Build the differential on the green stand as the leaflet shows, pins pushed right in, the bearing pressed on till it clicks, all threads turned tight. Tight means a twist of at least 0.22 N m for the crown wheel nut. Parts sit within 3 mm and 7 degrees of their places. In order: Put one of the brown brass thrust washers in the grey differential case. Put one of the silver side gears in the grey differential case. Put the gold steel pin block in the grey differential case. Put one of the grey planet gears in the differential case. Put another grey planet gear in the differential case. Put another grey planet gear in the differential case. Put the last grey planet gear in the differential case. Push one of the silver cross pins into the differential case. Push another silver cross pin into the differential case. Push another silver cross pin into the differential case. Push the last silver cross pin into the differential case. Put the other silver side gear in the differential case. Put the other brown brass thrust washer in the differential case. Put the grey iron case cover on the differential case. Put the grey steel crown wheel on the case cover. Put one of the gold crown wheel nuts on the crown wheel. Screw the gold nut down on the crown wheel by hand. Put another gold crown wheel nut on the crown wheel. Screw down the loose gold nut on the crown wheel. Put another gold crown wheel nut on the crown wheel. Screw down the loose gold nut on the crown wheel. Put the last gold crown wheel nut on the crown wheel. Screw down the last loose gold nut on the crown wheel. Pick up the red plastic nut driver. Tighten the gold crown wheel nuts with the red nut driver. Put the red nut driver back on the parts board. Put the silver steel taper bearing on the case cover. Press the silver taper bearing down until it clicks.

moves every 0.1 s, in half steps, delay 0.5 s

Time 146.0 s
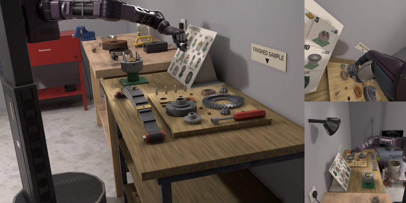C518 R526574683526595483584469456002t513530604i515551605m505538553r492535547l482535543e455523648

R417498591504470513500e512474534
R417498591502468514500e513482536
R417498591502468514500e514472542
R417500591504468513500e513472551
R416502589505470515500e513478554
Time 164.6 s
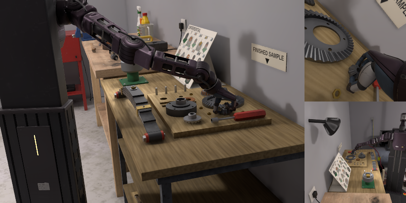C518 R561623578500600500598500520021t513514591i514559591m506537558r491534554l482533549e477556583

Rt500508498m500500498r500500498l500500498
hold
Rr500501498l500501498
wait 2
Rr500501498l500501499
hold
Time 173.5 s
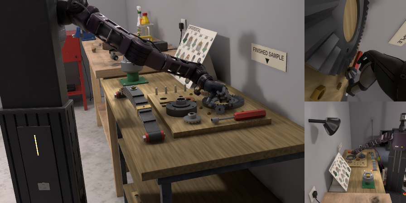C518 R556615583489555417599500486031t513509591i513569591m505537563r492534556l482532550e483561595

R482476582513456532500
R482476582513456532500e514452493
R484476583513456532500e521438501
R484478583513456532500e522440509
R484480577512458530500e516460510
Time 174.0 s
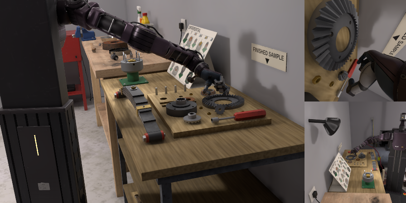C518 R555608595497558418599513505031t513509591i513569591m505537563r492534556l482532550e487549591

R484482568511464528500e508480507
R488484550510474520500e506492508
R494490534506482513500
R495494518503490505500
hold
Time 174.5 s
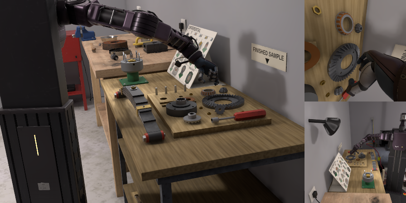C518 R551603618511568428579538548031t513509591i513569591m505537563r492534556l482532550e491535590

hold
hold
hold
R498500501
hold
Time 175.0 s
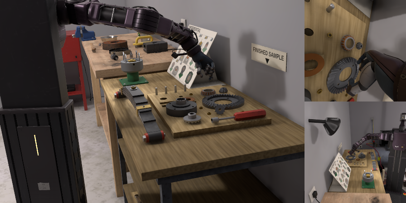C518 R550600626514573433567543561031t513509591i513569591m505537563r492534556l482532550e492533591

R497500499
hold
R498500501
hold
B500500499
B497498491
B491495475
B484491458
R499500494501500502500 B478488443
B475487434
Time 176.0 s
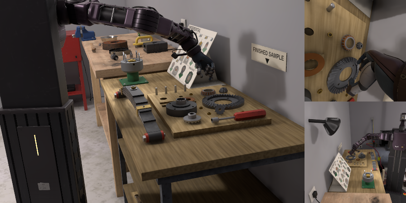C518 R550601626514573433567543561031t513509591i513569591m505537563r492534556l482532550e491533591

R498498496 B474487431
B475487432
B477488440
B482490451
B488493469
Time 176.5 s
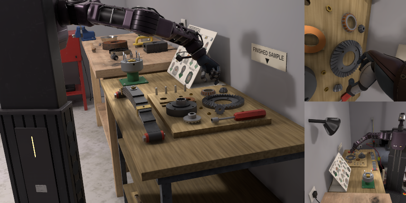C518 R553601597504573432574544551031t513509591i513569591m505537563r492534556l482532550e490533565

B495497486
hold
hold
hold
hold
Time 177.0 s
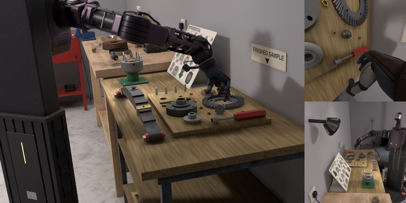C518 R549601548490573433583543535031t513509591i513569591m505537563r492534556l482532550e482533534

hold
hold
hold
hold
R500498513504494503500
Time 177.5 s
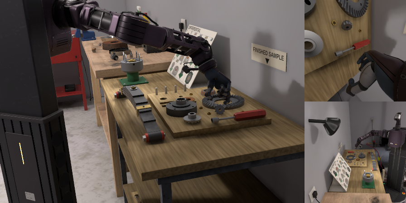C518 R549601546489573432584543534031t513509591i513569591m505537563r492534556l482532550e482533534

R504498527508486507500
R507498543511476513500
R510496557515470517500
R511496568519464522500
R511496574522460523500e526504527
